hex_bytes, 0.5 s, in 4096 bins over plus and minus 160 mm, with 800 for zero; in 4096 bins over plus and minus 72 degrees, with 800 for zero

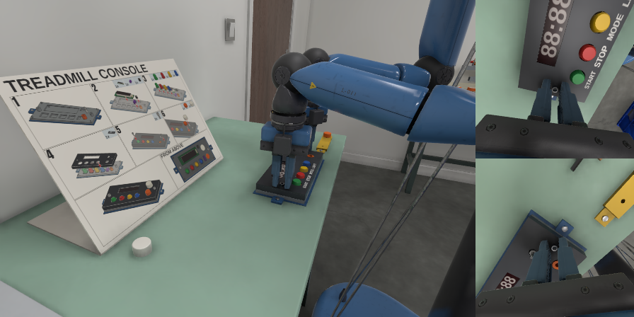R 193 288 730, 0 100 0, 92 0 39, 16. L 101 289 529, 0 100 0, 94 0 -33, 16. Base. Camera 328, 1 41 91, 100 -2 0

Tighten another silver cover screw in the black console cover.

8037FF80680280021CFFF7FF7FE8067FB80221CFFF800800800
